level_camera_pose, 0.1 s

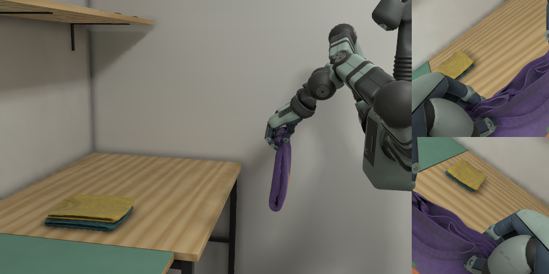R 235 252 1268, -7 95 -30, -97 0 25, 4, tips 12 33 104, 16 48 106, 3 49 105, -11 48 101. L 204 250 1156, 8 95 31, 97 0 -25, 3, tips 13 -34 103, 18 -49 105, 3 -49 105, -10 -48 101. Base. Camera 497, 0 20 98, 100 -2 0
R559563567493595470403500525004t500500500i500500500m500500500r500500500 L551563539508595531597500475003t500500500i500500500m500500500r500500500 B500500500

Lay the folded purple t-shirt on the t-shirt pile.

R559563567493595470403500525000t503519492i500486494m501495497 L551563539508595531597499475000t501484493i499512495m501505498 B550505506
